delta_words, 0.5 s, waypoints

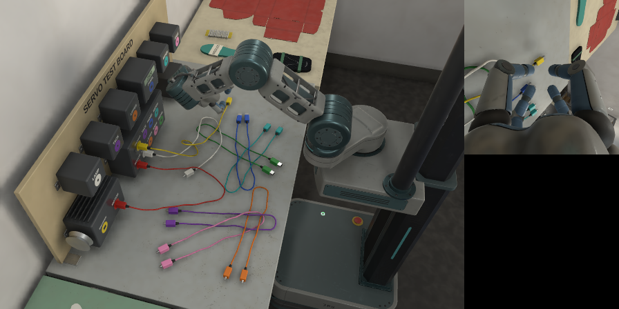R -36 1015 1134, 36 72 59, 87 -49 7, 44, tips 0 -32 158, 31 0 158, 0 31 157, -32 0 158. Base. Camera 1932, 1 76 65, 100 -1 0

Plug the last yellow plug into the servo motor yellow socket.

R right 17 down 11 away 30 tipaway 5 cw 10 tipright 4t500500500i500500500m500500500r500500500
